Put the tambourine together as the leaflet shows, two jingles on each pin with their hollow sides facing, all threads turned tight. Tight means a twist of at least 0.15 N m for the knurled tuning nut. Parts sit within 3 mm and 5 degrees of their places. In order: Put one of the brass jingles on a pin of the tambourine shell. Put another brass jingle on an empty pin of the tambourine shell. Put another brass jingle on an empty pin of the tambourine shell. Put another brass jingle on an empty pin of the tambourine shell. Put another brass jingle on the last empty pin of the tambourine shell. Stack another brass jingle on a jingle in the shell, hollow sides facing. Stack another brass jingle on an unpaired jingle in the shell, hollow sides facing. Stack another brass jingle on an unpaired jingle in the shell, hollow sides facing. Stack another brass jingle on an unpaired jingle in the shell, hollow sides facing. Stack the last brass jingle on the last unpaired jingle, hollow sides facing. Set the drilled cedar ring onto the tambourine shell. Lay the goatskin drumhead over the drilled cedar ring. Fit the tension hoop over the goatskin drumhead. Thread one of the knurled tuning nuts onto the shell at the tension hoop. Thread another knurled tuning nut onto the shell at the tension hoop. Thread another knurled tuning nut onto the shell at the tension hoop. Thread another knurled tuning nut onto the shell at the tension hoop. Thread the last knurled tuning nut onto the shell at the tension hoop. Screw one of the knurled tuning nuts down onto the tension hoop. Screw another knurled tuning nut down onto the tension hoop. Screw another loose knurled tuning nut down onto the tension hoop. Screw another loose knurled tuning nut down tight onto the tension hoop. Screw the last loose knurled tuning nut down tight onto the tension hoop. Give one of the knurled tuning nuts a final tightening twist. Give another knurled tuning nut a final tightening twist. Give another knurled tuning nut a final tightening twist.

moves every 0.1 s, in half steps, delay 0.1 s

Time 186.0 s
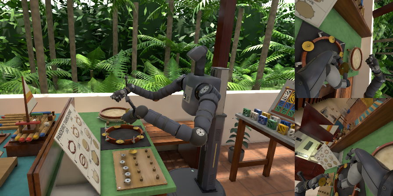C514 R449590600521515403406530484035t515513610i515581611m506544574r490540566l479539559e523607693 L475599541504511599576435504022t516479606i517428608m506457566r490459559l479459553e566603471

R459484598520504463500e483436529 L514508495465510512500
R459486598520504463500e477436519 L514508495465510512500t501498500i501505498m500499499r500499499
R457486600518504463500e476440509 L514508495465512510500
R457488600518504463500 L514510497465512510500
R459486598520502463500 L514510495465512512500
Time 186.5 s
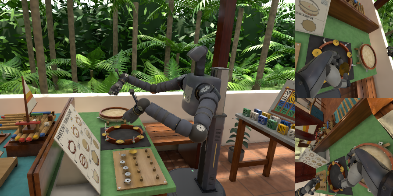C514 R439586624523522405420560494035t515513610i515581611m506544574r490540566l479539559e519594698 L479603540510540591583446515022t517479607i517429608m506456565r490458558l479459553e565598469

R462486596520502463500 L516508497465512512500
R462486588518504465500 L516508497465512512500
R466490579515504469500 L516510497465512512500
R475492557513502479500 L514510497465512512500
R484496535509500486500 L514510497467512513500
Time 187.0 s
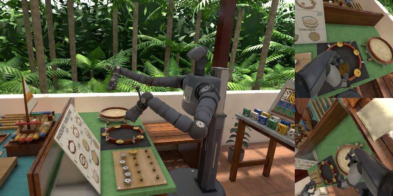C514 R430583649529527408443582507035t515513610i515581611m506544574r490540566l479539559e508575690 L483606538513569572590462520022t517480607i517429608m506456565r490458558l479459553e564593467

R493500516 L516508497467510513500
R498500504502500498500 L518510499465510510500
L516510501465512512500
R500500500502500500500 L516512499465512512500
L516512499465512510500
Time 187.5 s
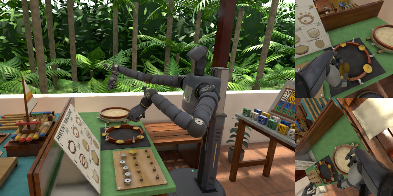C514 R428582653530528409447584509035t515513610i515581611m506544574r490540566l479539559e505568685 L487610536510589544596480520022t517480607i517429608m506456565r490458558l479459553e562590467

R500500498 L514510499465512512500
L514512501465512512500
L512512503465510512500
L510512502467510511500
L510514502469510511500
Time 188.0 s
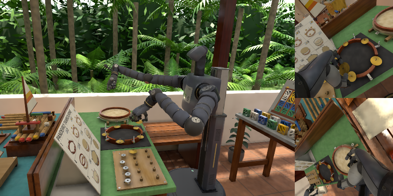C514 R428583652530529409447584509035t515513610i515581611m506544574r490540566l479539559e505568685 L491614535501599513599497513022t517480607i517429608m506456565r490458558l479459553e559589468

L514532499480508507500e504502498
L516554495490504504500
L510564494
L504562498
L500550500
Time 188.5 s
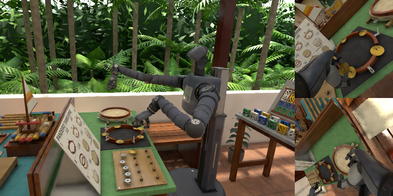C514 R428582652530529409447584509035t515513610i515581611m506544574r490540566l479539559e505568685 L494626534497600499600503509022t517480607i517429608m506456565r490458558l479459553e561592468

L500536500
L500518500
L500506500
hold
hold
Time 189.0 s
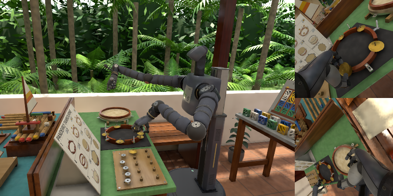C514 R428583652530529409447584509035t515513610i515581611m506544574r490540566l479539559e505568685 L493633534497600500600503509022t517480607i517429608m506456565r490458558l479459553e563595468

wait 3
L500500500
L500502498
L498506496
L498510496
L500510498
L502510500
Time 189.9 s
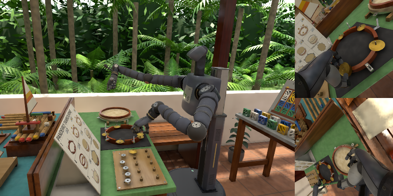C514 R428583652530529409447584509035t515513610i515581611m506544574r490540566l479539559e505568685 L493634533497600500600503509022t517480607i517429608m506456565r490458558l479459553e564596468

L500512500
L500512500
L500510500
L500510500
L500508500
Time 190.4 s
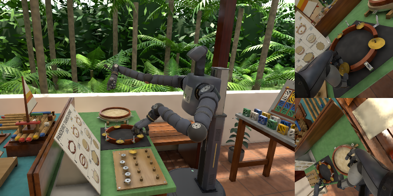C514 R428583652530529409447584509035t515513610i515581611m506544574r490540566l479539559e505568685 L493637533497600500600503509022t517480607i517429608m506456565r490458558l479459553e564597468

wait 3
Lt500498499i500502499
Lt499500500i500501500
Lt500502500i500498500
Lt500503500i500497500
Lt499504500i500496500
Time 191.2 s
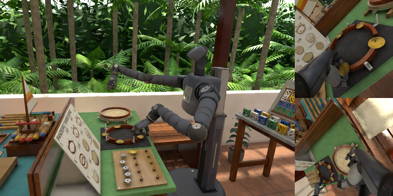C514 R428583652530529409447584509035t515513610i515581611m506544574r490540566l479539559e505568685 L493638533497600500600503509023t517480607i517429608m506456565r490458558l479459553e565597468

Lt499505501i499494501m500501503r500500502l500500502
Lm500501505r500500503l500500503
Lm500500506r500500504l500500503
Lm500500505r500500503l500500503
Lm500500504
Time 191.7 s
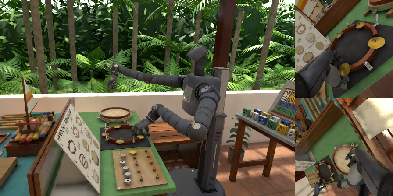C514 R428583652530529409447584509035t515513610i515581611m506544574r490540566l479539559e505568685 L493638533497600500600503509032t516486608i516422609m506457570r490458561l478459556e565597468

L502492500t500499500r500500502
L502474500l500500501
L500450498
L498426494r500501501l500501501e486464493
L495428476500494500500
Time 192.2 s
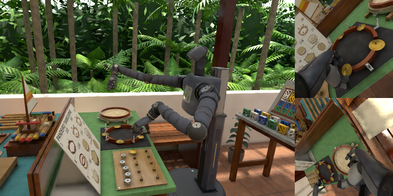C514 R428583652530529409447584509035t515513610i515581611m506544574r490540566l479539559e505568685 L493632533497600500600503509031t516485608i516421609m506457574r490458564l478460558e564595468

L490454449500482500500r500501501l501501501
L485482427500472498500r500501501
L482498411500468500500
L480506405500466500500
L481506401500464500500
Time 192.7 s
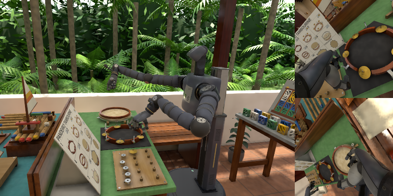C514 R428583652530529409447584509035t515513610i515581611m506544574r490540566l479539559e505568685 L490622518498600499596503527031t516485608i516421609m506457574r490460566l479461559e567588464

L482508405500466500500
L484510413500466500500
L485522429498472500500e510496494
L490540451498484500500
L495554472
